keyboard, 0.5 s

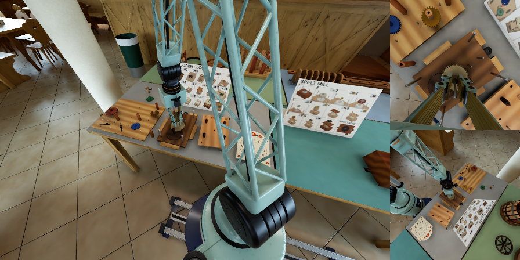R -114 608 568, 0 100 1, 88 0 48, 17. Base. Head -30 50. Camera 671, 0 77 64, 100 0 0

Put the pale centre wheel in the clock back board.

> f2 z17
